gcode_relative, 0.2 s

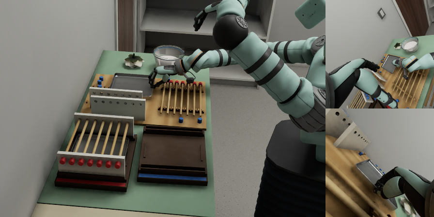R 690 -72 28, 40 15 -90, 85 31 43, 0, tips 13 37 103, 18 45 105, 3 46 105. L 467 -32 327, 0 0 -100, -100 0 0, 81, tips 13 10 103, 18 -89 104, 3 -90 105. Base. Camera 76 1297 890, 32 -78 -54, -91 -41 4

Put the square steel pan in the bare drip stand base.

T1 M100 (thumb) 0.2 -0.9 1.5
